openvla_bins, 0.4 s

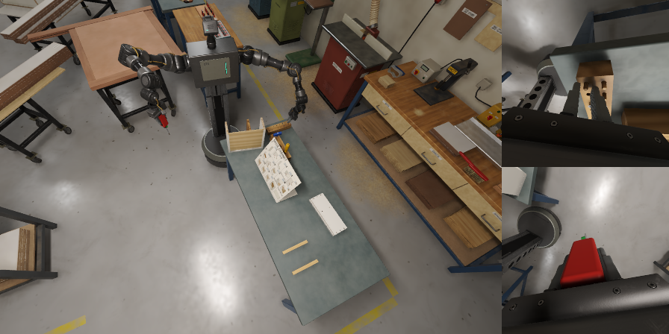R -575 -304 1356, -4 48 88, -48 76 -43, 42. L 352 -437 1968, -37 44 82, 3 89 -46, 19. Base. Camera 1575, 4 -48 -88

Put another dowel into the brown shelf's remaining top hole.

128 128 128 128 128 128 75 128 128 128 128 128 128 0 128 128 128
